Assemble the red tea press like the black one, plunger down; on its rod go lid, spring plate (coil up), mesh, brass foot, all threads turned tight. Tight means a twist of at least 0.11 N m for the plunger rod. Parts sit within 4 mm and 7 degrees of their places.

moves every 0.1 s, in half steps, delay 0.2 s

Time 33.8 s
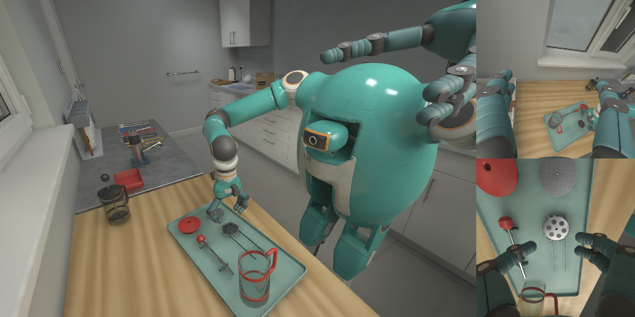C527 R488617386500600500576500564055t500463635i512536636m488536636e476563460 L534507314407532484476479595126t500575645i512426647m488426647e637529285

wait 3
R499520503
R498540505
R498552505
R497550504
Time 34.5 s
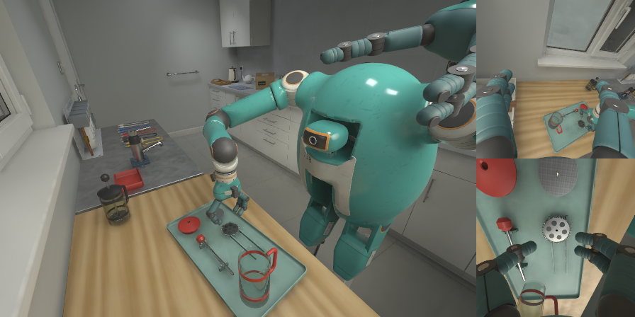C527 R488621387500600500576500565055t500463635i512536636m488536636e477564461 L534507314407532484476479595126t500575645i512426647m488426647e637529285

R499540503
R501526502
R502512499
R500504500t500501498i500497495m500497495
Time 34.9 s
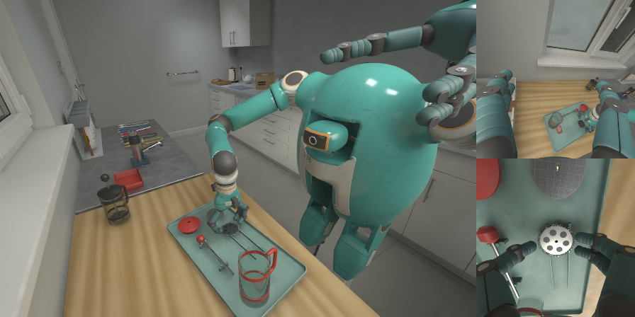C527 R487630387500600500576500565055t500463635i512536636m488536636e478568462 L534507314407532484476479595126t500575645i512426647m488426647e637529285

R500502500t500503497i500499500m500499500
R500502500t500504500i500497500m500496500
R500502500t500500499i500499498m500499498
Rt500502499i500499500m500499500
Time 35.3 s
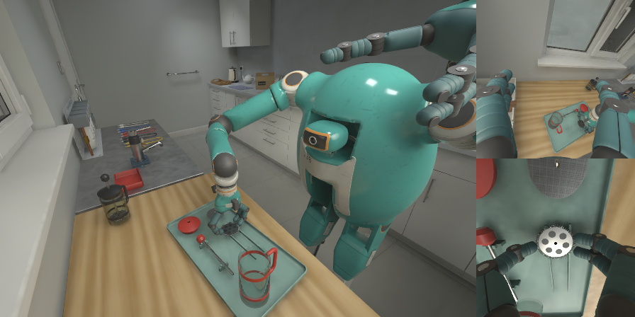C527 R487630387500600500576500565051t500466633i512534635m488534635e479569462 L534507314407532484476479595126t500575645i512426647m488426647e637529285

Rt500502500i500498499m500498499
Rt500503501i500497499m500496499
R500500500t500504499i500496498m500495498
R500492500t500505498i500495498
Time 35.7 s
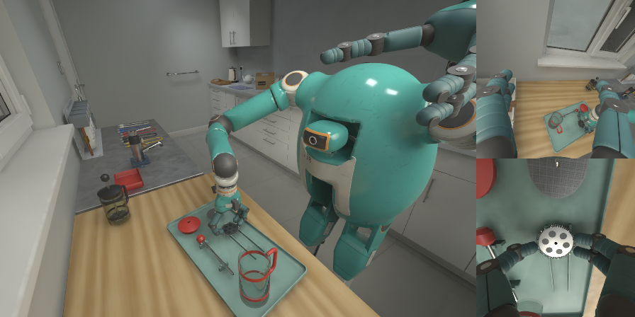C527 R487630387500600500576500565051t500465633i512533634m488533634e479569462 L534507314407532484476479595126t500575645i512426647m488426647e637529285

R500484500t500507497m500495498
R497480499500504500500i500495498
R498480501500510500500t500508497m500494498
R496480505500518500500
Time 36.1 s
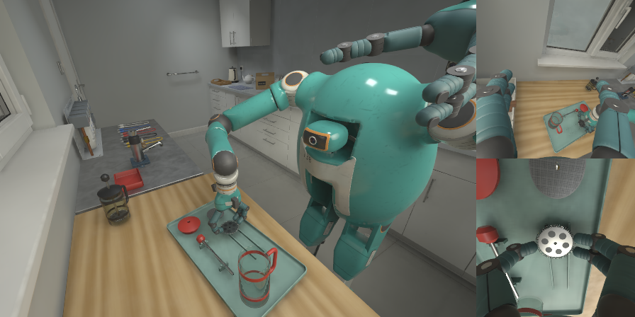C527 R487628387500600500577500564051t500465633i512533633m488533633e478567462 L534507314407532484476479595126t500575645i512426647m488426647e637529285

R489478508500528500500m500495498
R479480516500536500500t500507498
R473482521500538500500
R467486524500536500500t500506498i500495499
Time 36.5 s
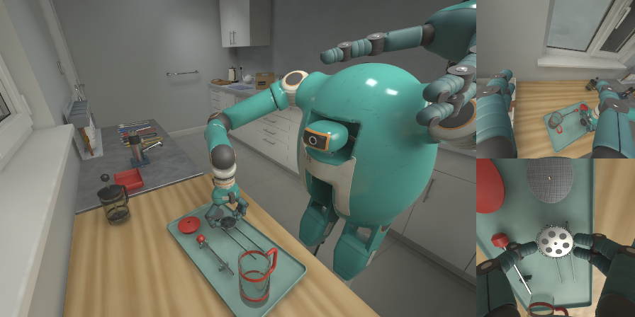C527 R485623389500600500588500548051t500465633i512533633m488533633e477566464 L534507314407532484476479595126t500575645i512426647m488426647e637529285

R465488528500536500500i500496499
R465494528500538500500m500496499
R467498524500538500500
R472502519500538500500
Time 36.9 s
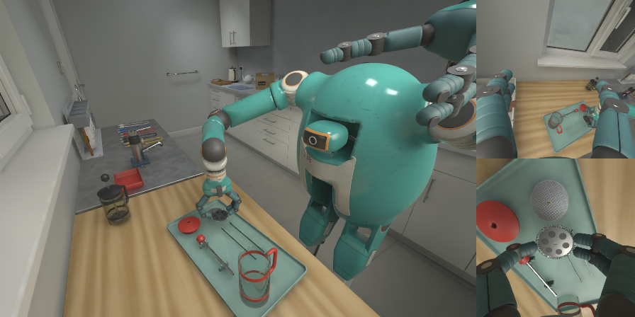C527 R477621395500600500598500522051t500465633i512533633m488533633e477565470 L534507314407532484476479595126t500575645i512426647m488426647e637529285

R479504516500536500500
R488506511500528500500
R494506506500520500500
R498504501500510500500
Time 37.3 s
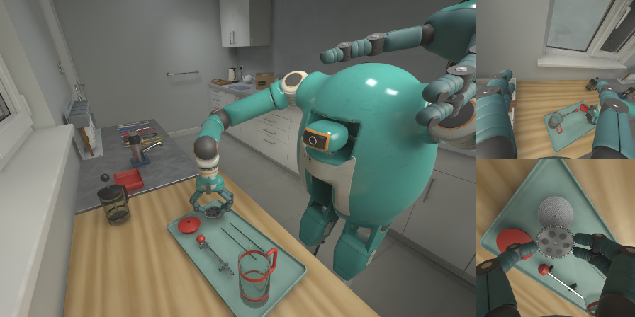C527 R473622398500600500600500497051t500465633i512533633m488533633e478566473 L534507314407532484476479595126t500575645i512426647m488426647e637529285

hold
hold
hold
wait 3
R501504515
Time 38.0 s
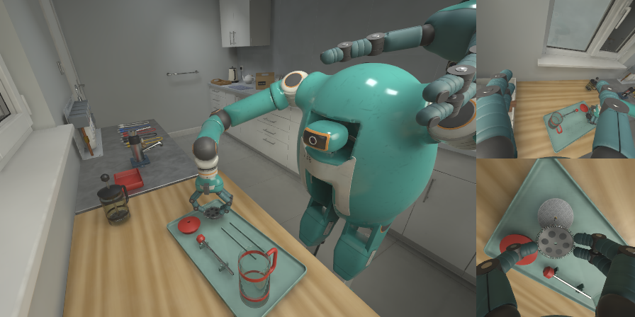C527 R473622398500600500600500492051t500465633i512533633m488533633e478566473 L534507314407532484476479595126t500575645i512426647m488426647e637529285

R503508532
R505514540
R504516534
R502520521
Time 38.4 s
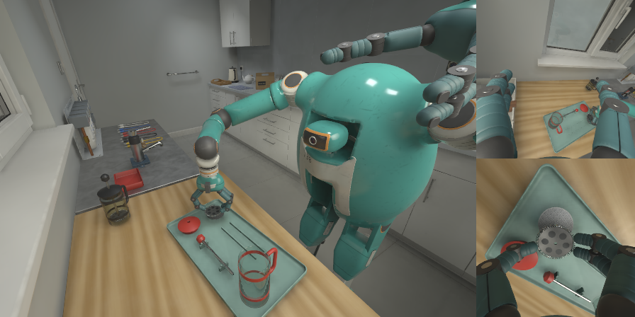C527 R473624404500600500600500492051t500465633i512533633m488533633e479566479 L534507314407532484476479595126t500575645i512426647m488426647e637529285

R501522506
R500522500
R500520500
R500512500
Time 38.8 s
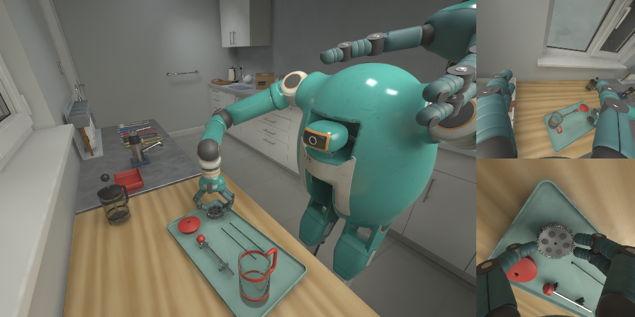C527 R474628406500600500600500492051t500465633i512533633m488533633e480568481 L534507314407532484476479595126t500575645i512426647m488426647e637529285

Rt500504498i500497499m500497499
R500498500t500501500i500499500m500499500
R500496500t500499501i500501501m500501501
Rt500498503i500502503m500502503
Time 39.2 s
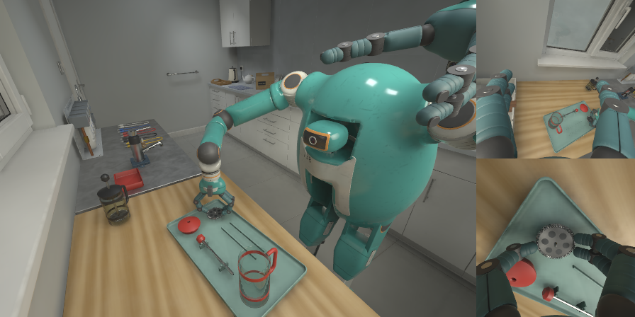C527 R474630406500600500600500492051t500465633i512533633m488533633e480568481 L534507314407532484476479595126t500575645i512426647m488426647e637529285

R500498500t500497504i500504505m500504505
hold
Rt500499501
hold
hold
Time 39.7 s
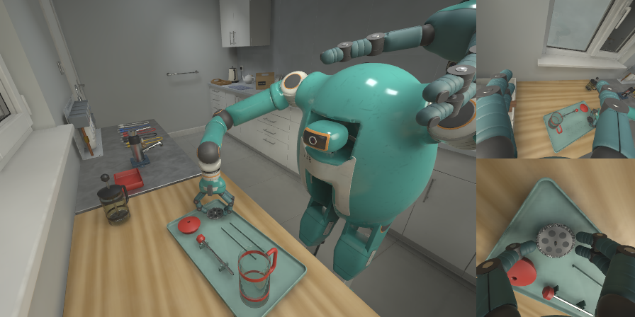C527 R474629406500600500600500492058t500462637i512537638m488538638e480568481 L534507314407532484476479595126t500575645i512426647m488426647e637529285

R500482500
R496464497
R482450487
R465444478
R446448463
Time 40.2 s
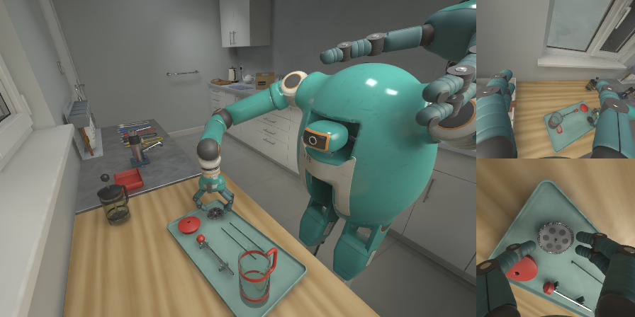C527 R473624406500600500600500492058t500462637i512537638m488538638e479565480 L534507314407532484476479595126t500575645i512426647m488426647e637529285

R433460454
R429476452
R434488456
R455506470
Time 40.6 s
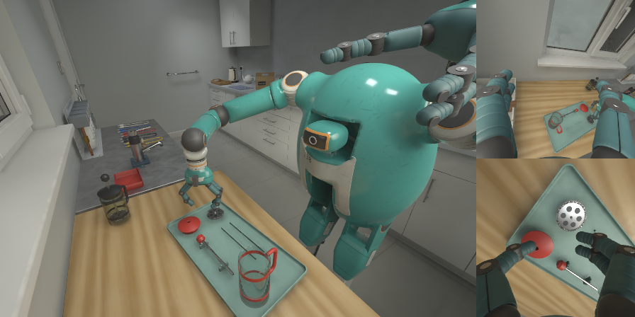C527 R461614398500600500600500492058t500462637i512537638m488537638e475560470 L534507314407532484476479595126t500575645i512426647m488426647e637529285

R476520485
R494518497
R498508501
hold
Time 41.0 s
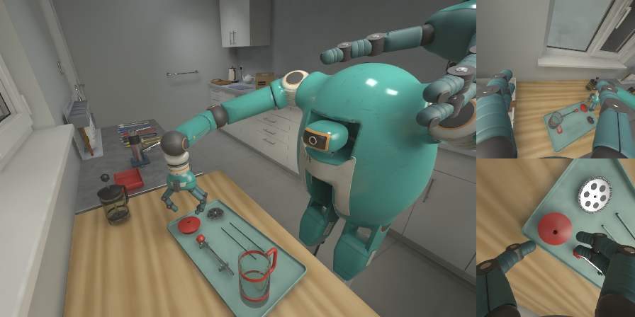C527 R453616392500600500600500492058t500462637i512537638m488537638e475560464 L534507314407532484476479595126t500575645i512426647m488426647e637529285

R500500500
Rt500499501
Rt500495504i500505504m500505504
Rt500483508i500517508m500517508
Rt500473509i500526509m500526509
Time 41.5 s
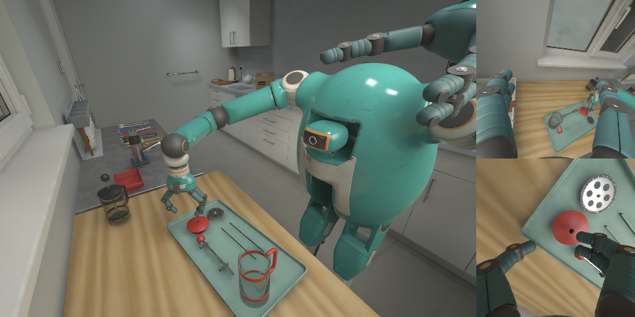C527 R453616392500600500600500492059t500461637i512538638m488538638e475560464 L534507314407532484476479595126t500575645i512426647m488426647e637529285

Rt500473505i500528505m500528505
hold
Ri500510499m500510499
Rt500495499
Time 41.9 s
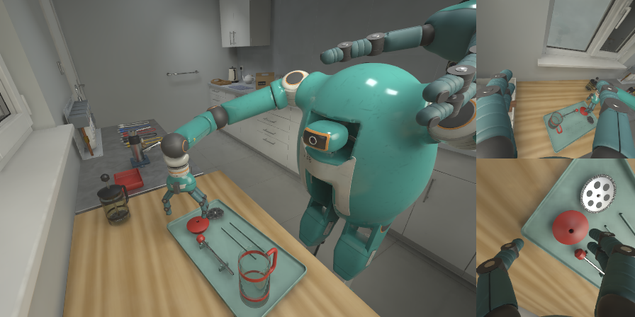C527 R453616392500600500600500492119t500432647i512568647m488568647e475560464 L534507314407532484476479595126t500575645i512426647m488426647e637529285

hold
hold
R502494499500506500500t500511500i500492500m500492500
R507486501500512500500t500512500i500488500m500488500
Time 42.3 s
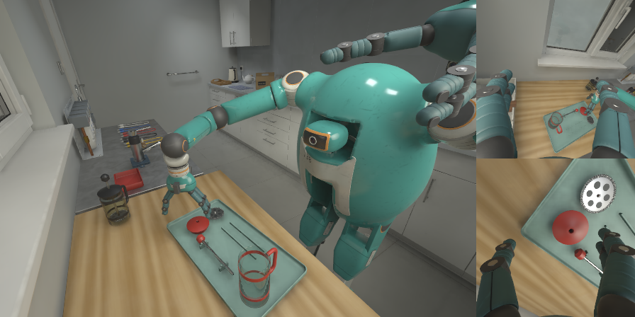C527 R453616392500600500600500492126t500425646i512574647m488574647e475560464 L534507314407532484476479595126t500575645i512426647m488426647e637529285

R517480502500518500500t500511500i500489500m500489500
R528480501500524500500t500508499i500489499m500489499
R532492501500526500500t500506500i500491500m500491500
R530506502502526499500t500506500i500496500m500496500
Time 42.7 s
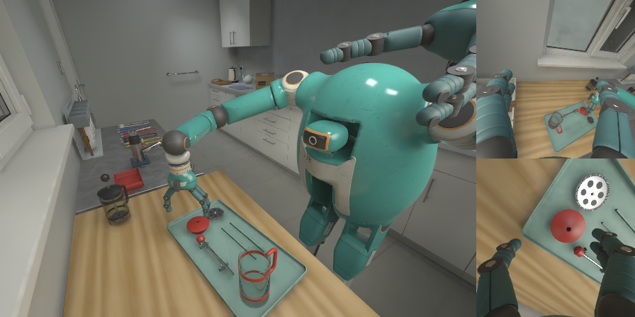C527 R455613392500600500598500482106t500438646i512561647m488561647e475560465 L534507314407532484476479595126t500575645i512426647m488426647e637529285

R519518501502518499500t500500501i500498500m500498500
R506522499500508500500t500505501i500492500m500492500
R500516500t500501499i500498500m500498500
Rt500502499
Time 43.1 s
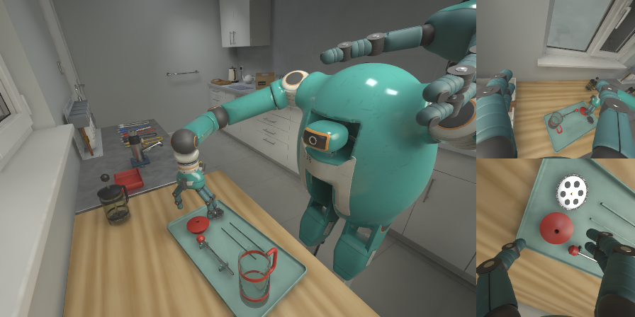C527 R460615393500600500594500467095t500443646i512555647m488555647e476562466 L534507314407532484476479595126t500575645i512426647m488426647e637529285

Rt500501499
Rt500501500
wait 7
R500514500t500502500i500499500m500499500
R500528500t500506500i500496500m500496500
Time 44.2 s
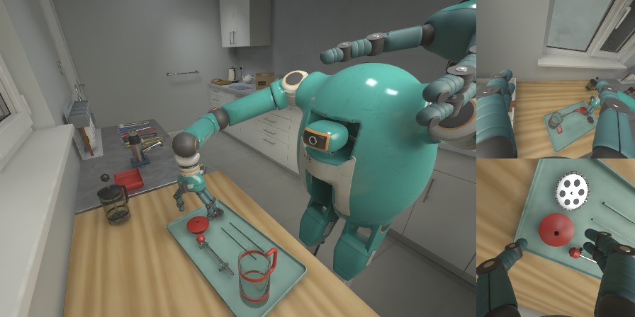C527 R460616393500600500594500467089t500446646i512553647m488553647e476562466 L534507314407532484476479595126t500575645i512426647m488426647e637529285

R502536499t500501500i500499500m500499500
R502536499t500505500i500496500m500496500
R502534499t500501500i500498500m500498500
R500528500i500497500m500497500
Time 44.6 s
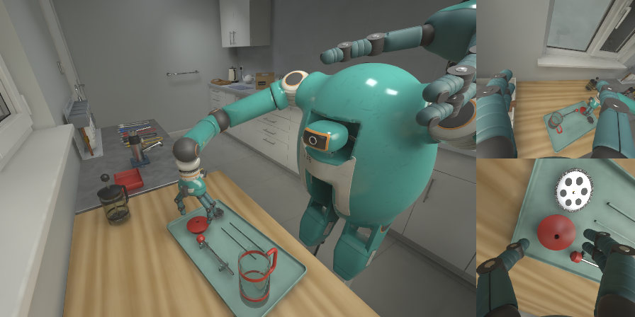C527 R460622392500600500594500467084t500449646i512551647m488551647e477565466 L534507314407532484476479595126t500575645i512426647m488426647e637529285

R500524500t500499500i500499500m500499500
R500522500i500501500
R500514500i500501500m500501500
hold
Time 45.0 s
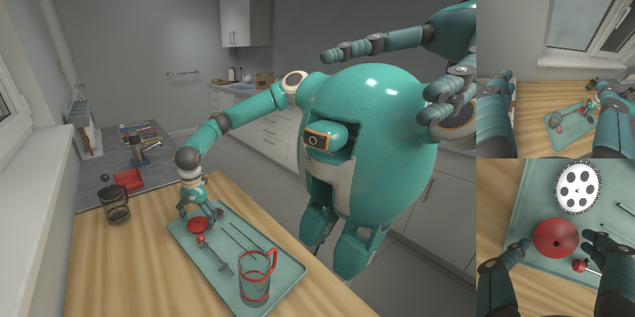C527 R460628392500600500594500467081t500450646i512548647m488548647e478568465 L534507314407532484476479595126t500575645i512426647m488426647e637529285

hold
Rt500504500i500496500m500496500
Rt500505500i500495500m500495500
hold
Ri500496500m500496500
Ri500497500
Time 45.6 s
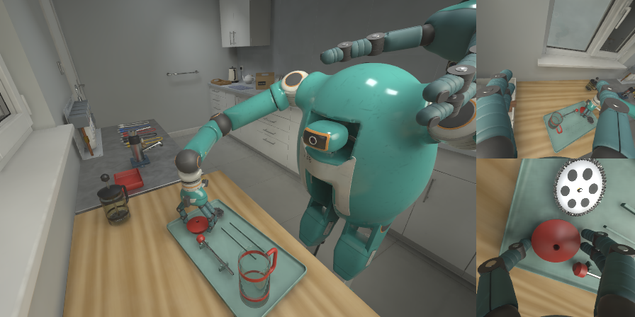C527 R460629392500600500594500467074t500454646i512545647m488545647e478568465 L534507314407532484476479595126t500575645i512426647m488426647e637529285

Rt500502500
Rt500499500i500499500m500499500
Rt500503500i500496500m500496500
Rt500508499i500493499m500493499
Rt500511499i500492499m500492499
Rt500509499
Ri500493500m500492500
Rt500506500i500495500m500494500
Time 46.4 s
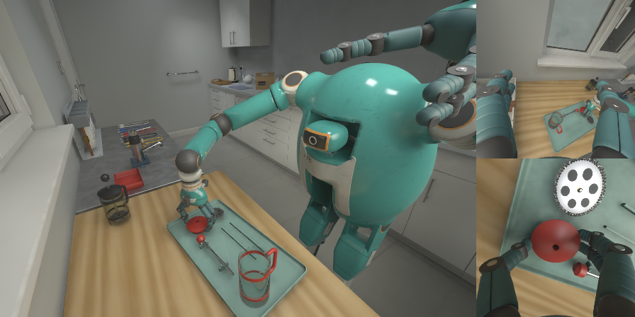C527 R460629392500600500594500467068t500456645i512541646m488541646e478568465 L534507314407532484476479595126t500575645i512426647m488426647e637529285

Rt500505500i500496500m500496500
Rt500503500i500497500m500497500
R500498500t500503500i500498500m500498500
R500488500
R500476500500498500500m500497500
R505470502500490500500t500505500i500497500
R511468503500482500500m500496500
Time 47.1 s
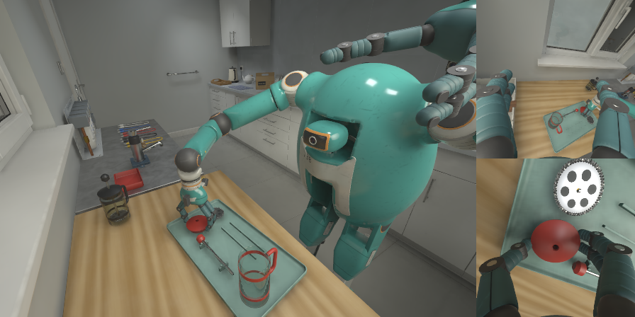C527 R460626392500600500594500467069t500455646i512541647m488542647e478567466 L534507314407532484476479595126t500575645i512426647m488426647e637529285

R523468508500474500500
R535468511500468500500
R543474513500466500500
R546482514502466499500
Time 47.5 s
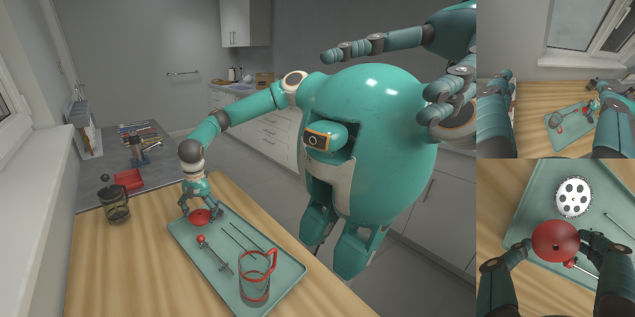C527 R465620394500600500599500485069t500455646i512541647m488542647e477564468 L534507314407532484476479595126t500575645i512426647m488426647e637529285

R543494513501466497500
R533500512499468498500t500504500
R522504507500474500500
R510506502500482500500
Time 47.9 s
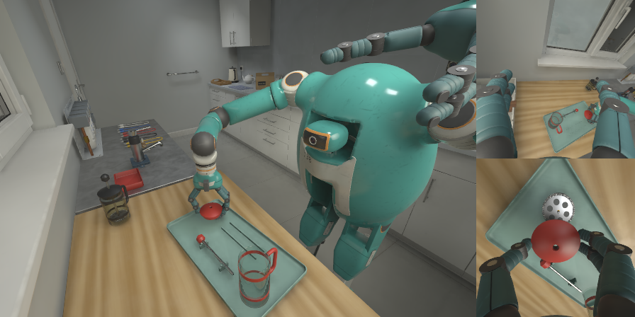C527 R474618397500600500600500510069t500455646i512541647m488542647e476563472 L534507314407532484476479595126t500575645i512426647m488426647e637529285

hold
R500502500
hold
hold
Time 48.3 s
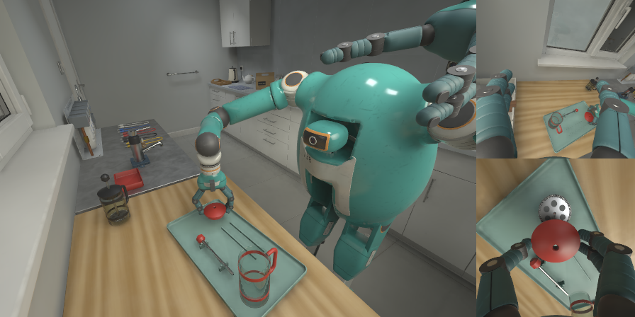C527 R475618397500600500598500518069t500455646i512541647m488542647e477563472 L534507314407532484476479595126t500575645i512426647m488426647e637529285

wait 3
R497504520
R494508540
R491514548
R493518542
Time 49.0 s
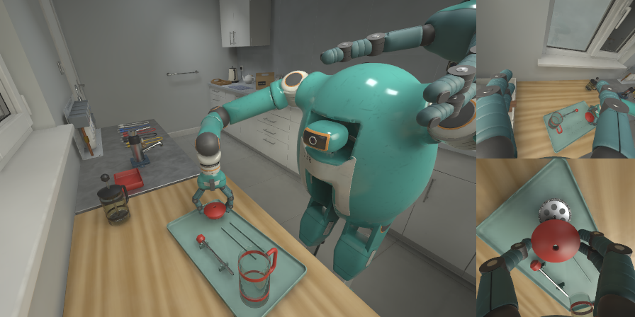C527 R474619401500600500598500517069t500455646i512541647m488542647e477563476 L534507314407532484476479595126t500575645i512426647m488426647e637529285

R497518524
R500518509
R500518500
R500516500
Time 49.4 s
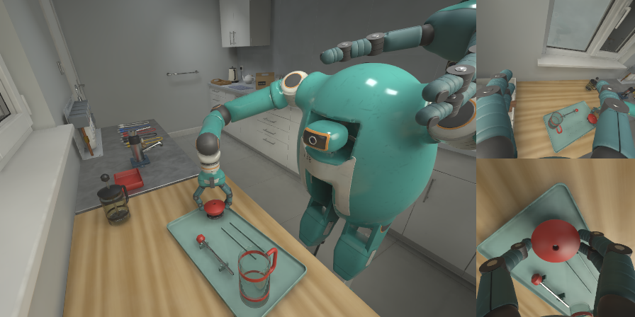C527 R474623407500600500598500517069t500455646i512541647m488542647e478563482 L534507314407532484476479595126t500575645i512426647m488426647e637529285

R500510500
Rt500504500m500497500
Rt500501500i500499500m500499500
Rt500499500i500501500m500501500
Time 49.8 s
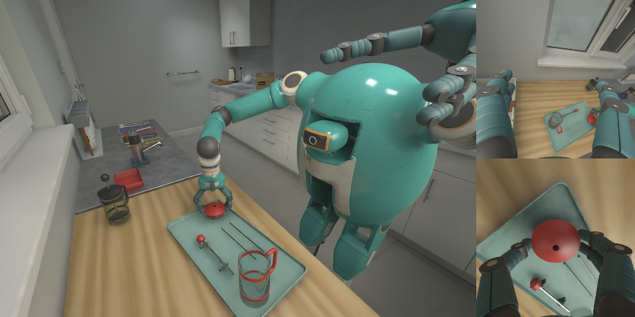C527 R473625407500600500598500517069t500455646i512541647m488542647e479564482 L534507314407532484476479595126t500575645i512426647m488426647e637529285

Rt500497500i500503500m500503500
Rt500496500i500504500m500504500
Rt500495500i500505500m500505500
Rt500495500i500508500m500507500
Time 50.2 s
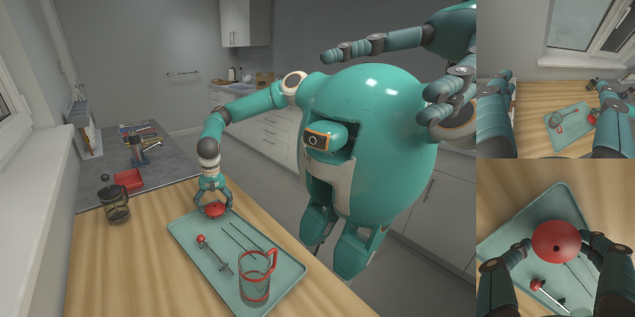C527 R474625407500600500598500517073t500453646i512543647m488544647e479565482 L534507314407532484476479595126t500575645i512426647m488426647e637529285

hold
hold
hold
hold
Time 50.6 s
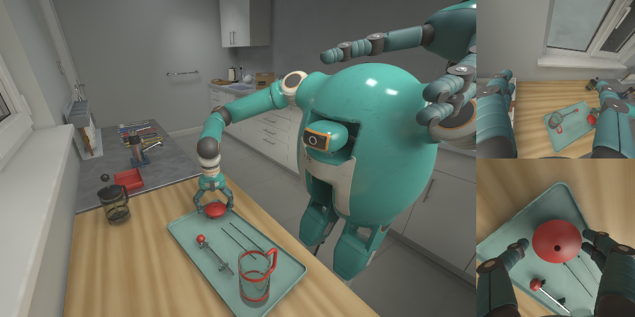C527 R474625407500600500598500517085t500448646i512550647m488550647e479564482 L534507314407532484476479595126t500575645i512426647m488426647e637529285

hold
R500480500
R499460498500498500500t500507500i500496500m500496500
R494454492494490497500t500514500i500488500m500488500
R489462483487480489500
R476468459481472485500i500488500m500488500
